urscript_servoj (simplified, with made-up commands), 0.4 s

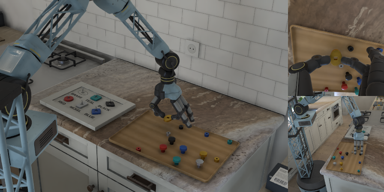R joints 13 55 -26 93 28 37 47, 673 -388 969, -2 -7 -100, -15 -99 8, 28, tips 0 -27 158, 30 100 174, 0 24 160, -30 109 170. Torso joints 680. Camera -863 -718 1913, 85 25 -47, 29 -96 2
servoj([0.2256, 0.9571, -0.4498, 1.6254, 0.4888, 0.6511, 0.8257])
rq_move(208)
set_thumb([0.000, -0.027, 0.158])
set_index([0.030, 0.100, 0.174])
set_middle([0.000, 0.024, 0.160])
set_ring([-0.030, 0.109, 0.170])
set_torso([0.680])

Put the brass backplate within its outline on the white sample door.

servoj([0.1575, 0.9079, -0.4261, 1.6727, 0.4487, 0.6328, 0.7783])
rq_move(233)
set_thumb([0.000, -0.024, 0.157])
set_index([0.030, 0.106, 0.171])
set_middle([0.000, 0.020, 0.159])
set_ring([-0.030, 0.113, 0.166])
